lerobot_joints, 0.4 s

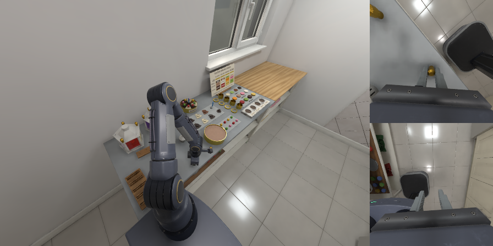R joints -27 -10 -30 118 -27 72 6, 301 -309 314, 0 0 -100, 0 -100 0, 35. L joints 38 42 17 126 -83 29 5, 329 298 25, 0 0 -100, -74 -67 0, 18. Torso joints 561. Base. Head 47 46. Camera 26 59 796, 47 51 -72, 74 -68 0
{"right_j1.pos": -26.7, "right_j2.pos": -10.4, "right_j3.pos": -29.5, "right_j4.pos": 118.3, "right_j5.pos": -26.6, "right_j6.pos": 71.8, "right_j7.pos": 6.1, "right_grip.pos": 32, "left_j1.pos": 38.3, "left_j2.pos": 41.6, "left_j3.pos": 16.7, "left_j4.pos": 126.0, "left_j5.pos": -83.3, "left_j6.pos": 29.0, "left_j7.pos": 5.3, "left_grip.pos": 16, "t1.pos": 560.7, "forward.pos": 0.0, "left.pos": 0.0, "turn_left.pos": 0.0, "pan.pos": 47.3, "tilt.pos": 46.0}

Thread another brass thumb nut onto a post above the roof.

{"right_j1.pos": -26.7, "right_j2.pos": -10.5, "right_j3.pos": -29.5, "right_j4.pos": 118.4, "right_j5.pos": -26.6, "right_j6.pos": 71.8, "right_j7.pos": 6.2, "right_grip.pos": 32, "left_j1.pos": 42.5, "left_j2.pos": 30.2, "left_j3.pos": 19.6, "left_j4.pos": 128.9, "left_j5.pos": -67.4, "left_j6.pos": 30.2, "left_j7.pos": 6.4, "left_grip.pos": 13, "t1.pos": 560.8, "forward.pos": -0.2, "left.pos": 0.1, "turn_left.pos": 0.0, "pan.pos": 47.2, "tilt.pos": 46.0}
